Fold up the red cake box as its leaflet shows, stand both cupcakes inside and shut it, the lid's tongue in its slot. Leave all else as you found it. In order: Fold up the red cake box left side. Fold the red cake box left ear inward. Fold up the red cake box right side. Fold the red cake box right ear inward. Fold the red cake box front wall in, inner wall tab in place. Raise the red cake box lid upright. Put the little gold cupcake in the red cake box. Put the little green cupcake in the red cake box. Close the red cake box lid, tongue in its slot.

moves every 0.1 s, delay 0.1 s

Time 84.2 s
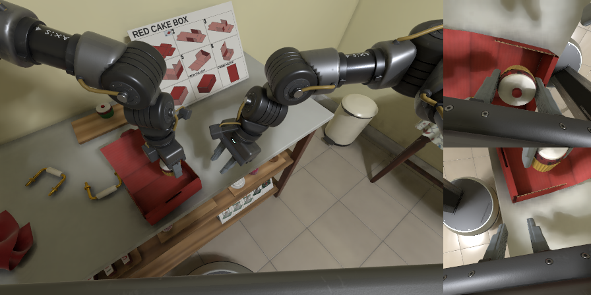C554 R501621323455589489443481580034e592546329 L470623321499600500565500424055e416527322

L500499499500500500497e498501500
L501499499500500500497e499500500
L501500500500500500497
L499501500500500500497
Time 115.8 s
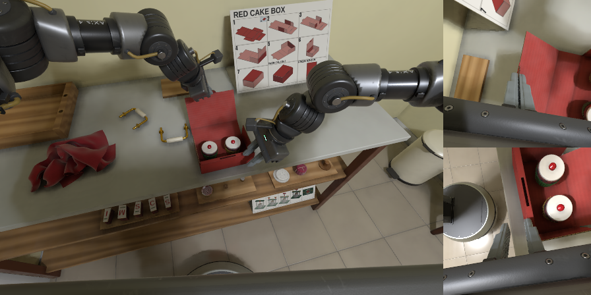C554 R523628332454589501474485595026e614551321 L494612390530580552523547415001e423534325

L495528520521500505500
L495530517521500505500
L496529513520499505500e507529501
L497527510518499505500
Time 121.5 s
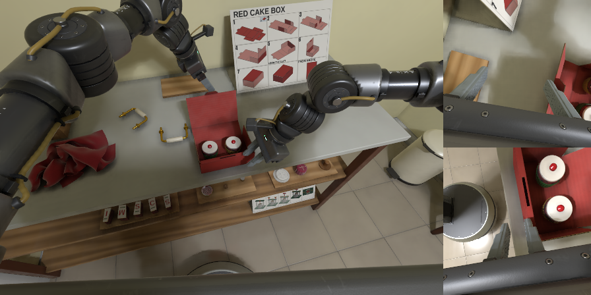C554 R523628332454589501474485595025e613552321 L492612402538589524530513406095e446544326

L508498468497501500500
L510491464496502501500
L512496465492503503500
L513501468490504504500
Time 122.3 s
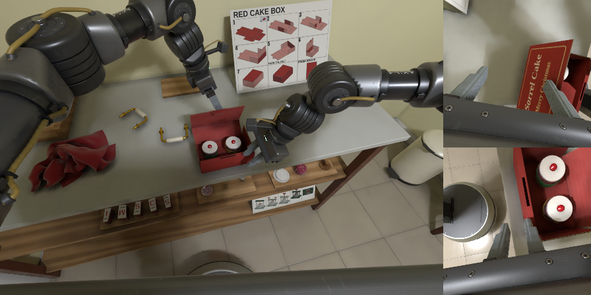C554 R523629333454589502474485595025e614552321 L501613378533594503523495403095e442543327

L510517474488503503500e520497499
L509520475488503503500e522501498
L508522477489503502500e521507498
L507525480490502502500e520510498
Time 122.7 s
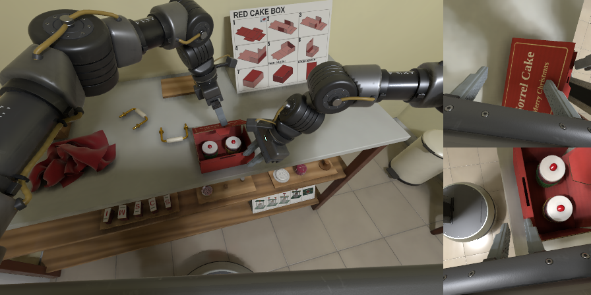C554 R523628333454589502474485595026e614552321 L504620368530595488519482404095e448542327

L507523482492502502500
L507514481491502501500
L507503480490502500500e512498498
L505498483492502500500
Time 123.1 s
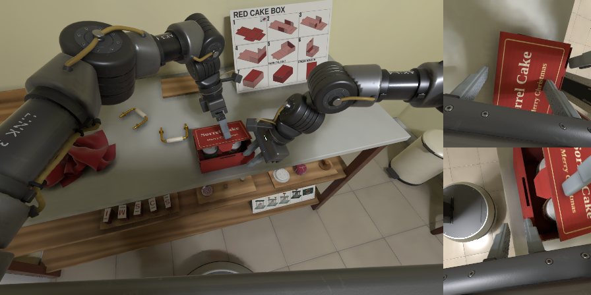C554 R523628333454589502474485595025e614552321 L507627360528593475517470406095e455546326

L503497488
hold
L500500499
hold
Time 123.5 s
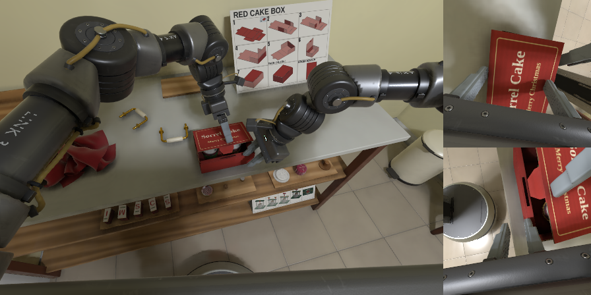C554 R523628333454589502474485595026e614552321 L508626356527591470516465408095e456544326

L500500500
hold
hold
hold
L499503499505499501500
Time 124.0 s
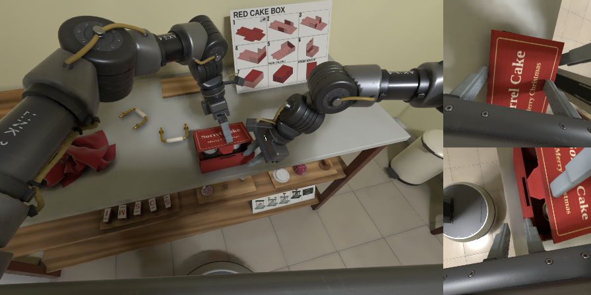C554 R523628333454589502474485595025e614552321 L508626356527591470516465408095e455544326

L498505498509498502500
L498504498510497502500
L499503500508498502500
hold
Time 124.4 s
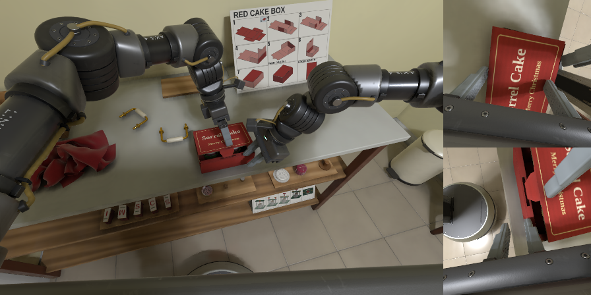C554 R523628333454589502474485595025e614552321 L508627355526595481519476405095e448545327

hold
hold
hold
L500501500501500500500
L500501499
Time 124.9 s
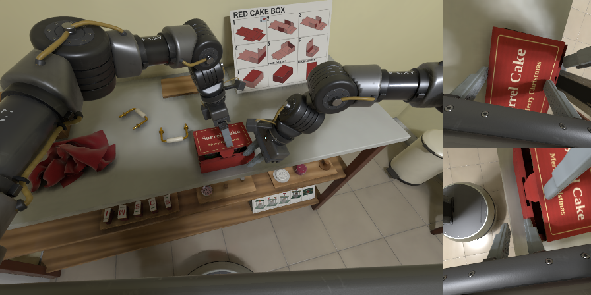C554 R523628333454589502474485595025e614552321 L508627355525595483520478404095e446545327

L500501498
L501500498
L501501498501499500500
L501501497502499501500
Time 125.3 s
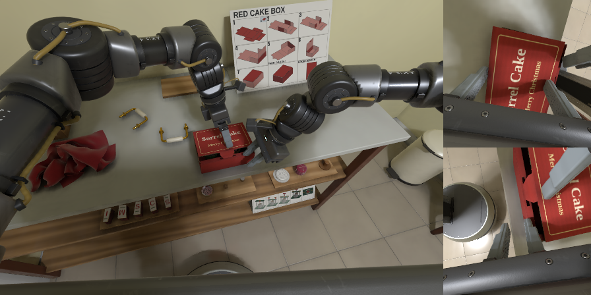C554 R523628333454589502474485595025e614552321 L508627354525596484520479404095e445545327

L500501497502499501500
L500501498502500501500
L500501499502500500500
L500501500
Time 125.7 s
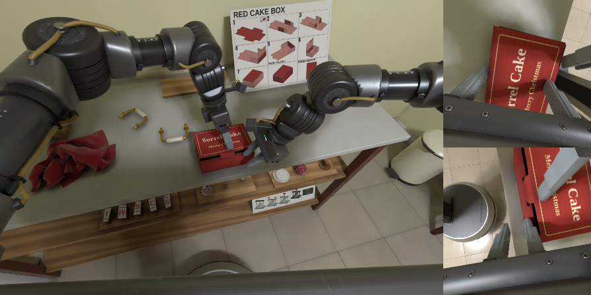C554 R523628333454589502474485595025e614552321 L508627353524596487521482404095e443545327

hold
hold
L500502500501500501500
L500503499503499501500
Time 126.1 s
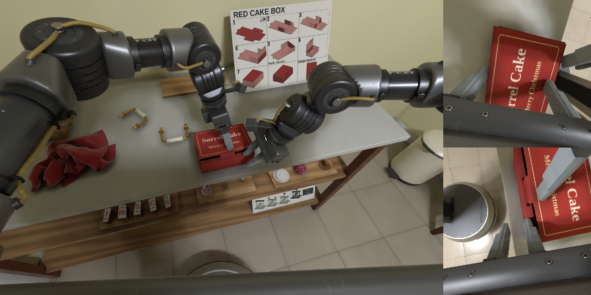C554 R523628333454589502474485595026e614552321 L508627353524596488521483404095e442545327

L500503499505499501500
L500504500505499501500
L500504501506499502500
L499504501506499502500e497498500
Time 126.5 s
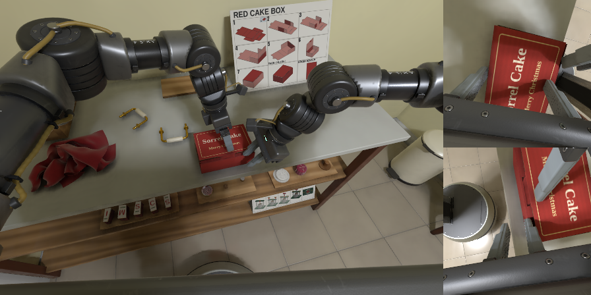C554 R523629333454589502474485595026e614552321 L508628353523597493522488403095e441545327

L499504502505499501500e497496500
L499505502504499501500e498499500
hold
hold
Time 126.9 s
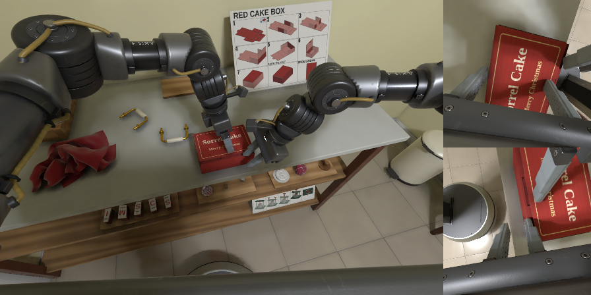C554 R523629333454589502474484595026e614552321 L508628353522598499524493403095e440544328

L500506502
hold
hold
R507491497 L498488503
R514478496 L495471503
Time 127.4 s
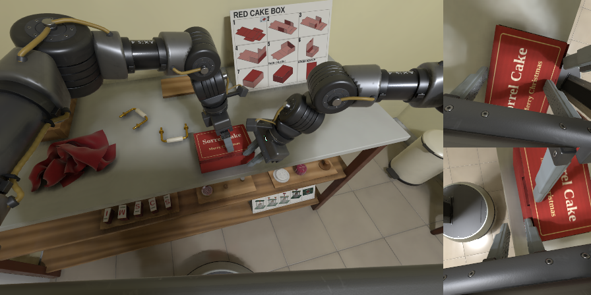C554 R523628333454589502474485595026e614551321 L508628353522598499524493403095e440543327

R523470500 L485461500
R529473502 L474465492
R534478505 L464472489
R535482508 L460479489
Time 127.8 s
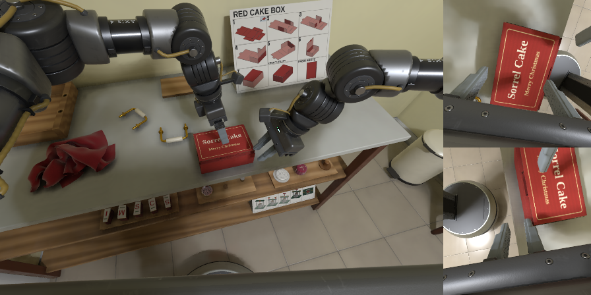C554 R531619332455589501474486596025e621545316 L502615352521598501524495403095e433535326

R537484510e526486478 L458483489e457485491
R535485509 L461484488
R522490504 L475489491
R509496501 L489496496
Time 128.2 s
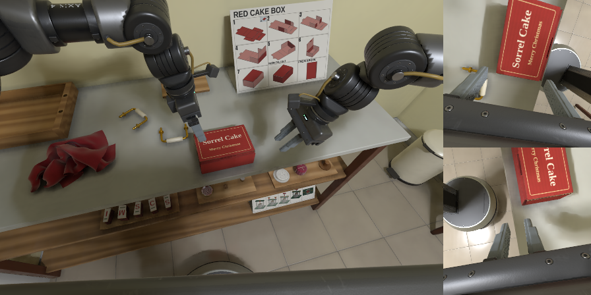C554 R547612336455589501474486596025e633540306 L485607347521598501524496403095e414529322

hold
hold
hold
hold
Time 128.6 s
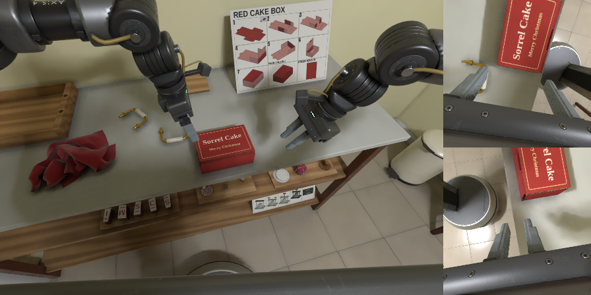C554 R548611336455589501474486596025e633540306 L483607346521598501524495403095e413529322

hold
R500500499 L500499498
hold
hold
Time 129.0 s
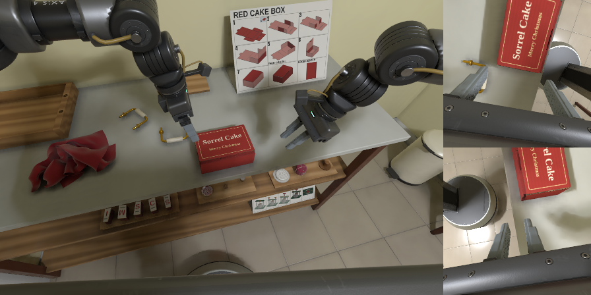C554 R548611336455589501474486596025e633540307 L484607346521598500524495403095e413529322

hold
hold
hold
hold
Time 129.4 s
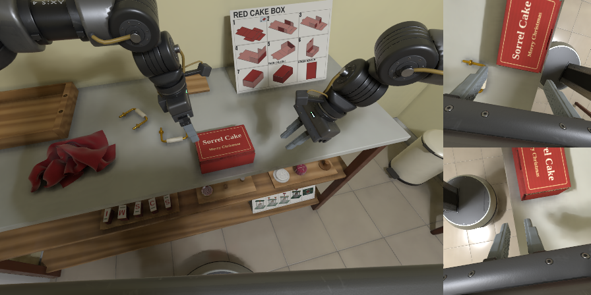C554 R548611336455589501474486596025e633540307 L484607346521598500524495403095e413529322

hold
hold
hold
hold
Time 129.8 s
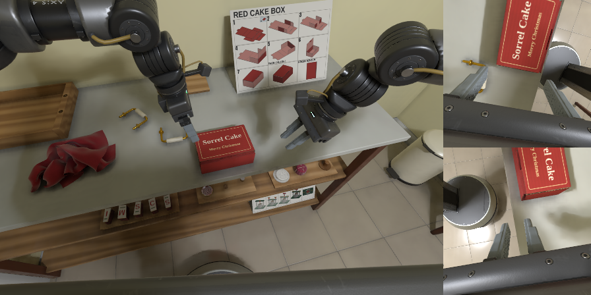C554 R548611336455589501474486596025e633540306 L484607346521598500524495403095e413529322

done
